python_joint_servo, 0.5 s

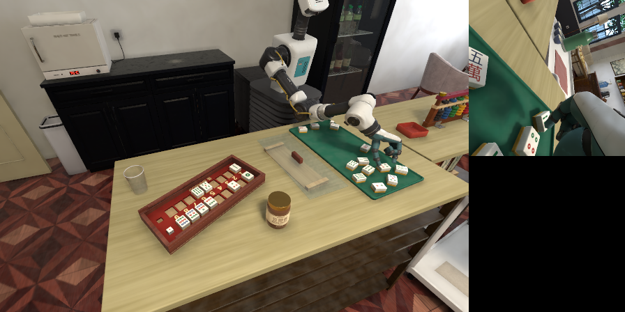R joints 63 -2 69 27 -80 -70, 748 -138 48, 47 -10 -88, 38 92 9, 27, tips 15 17 124, 15 76 126, 6 43 74, -10 40 66, -22 39 60. Torso joints 203. Base. Camera 1071 -984 611, -70 39 -60, 50 86 -3
arm.servo_j([1.097, -0.036, 1.206, 0.465, -1.393, -1.214])
arm.gripper.move(0.027)
arm.move_thumb(0.015, 0.017, 0.124)
arm.move_index(0.015, 0.076, 0.126)
arm.move_middle(0.006, 0.043, 0.074)
arm.move_ring(-0.010, 0.040, 0.066)
arm.move_little(-0.022, 0.039, 0.060)
torso.move(0.203)
base.move(0.000, 0.000, 0.000)

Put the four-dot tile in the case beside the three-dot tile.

arm.servo_j([1.121, -0.021, 1.119, 0.504, -1.391, -1.215])
arm.gripper.move(0.030)
arm.move_thumb(0.015, 0.015, 0.124)
arm.move_index(0.015, 0.078, 0.126)
arm.move_middle(0.006, 0.043, 0.073)
arm.move_ring(-0.010, 0.040, 0.065)
arm.move_little(-0.021, 0.039, 0.060)
